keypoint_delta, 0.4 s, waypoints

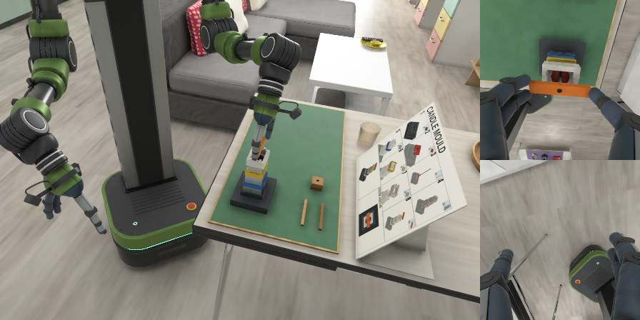R -351 659 529, 5 99 -12, -92 9 39, 126, tips 0 -75 146, 12 74 147, -12 74 147. L 84 556 720, -4 100 3, -29 2 -96, 78, tips 0 48 145, 12 -47 146, -12 -47 147. Base. Camera 1518, 4 65 76, 100 -6 0

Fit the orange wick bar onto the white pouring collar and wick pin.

R500500500 L500517500503499514495499486t500487500i500511500m500510500
